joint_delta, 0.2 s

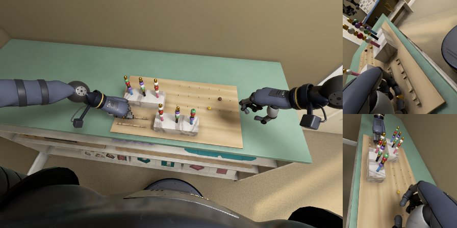R joints 95 78 -108 127 92 -43 -9, 404 -220 160, -6 4 -100, 56 83 0, 9, tips 18 30 106, 18 64 108, 6 44 74, -10 40 66, -21 39 60. L joints 84 70 -123 109 117 -27 -83, 412 262 12, 19 0 -98, -1 100 0, 1, tips 18 -34 106, 18 -57 108, 6 -43 70, -10 -41 62, -21 -40 56. Torso joints 715. Base. Head 8 60. Camera 117 10 610, 50 7 -86, 14 -99 0

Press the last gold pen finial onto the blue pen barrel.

R500500500500500500500501t500500500i500500500m500500500r500499499l500500500 L533510493529463492562499t500496499i501504498m500500498r500500497l500500498 B500500500
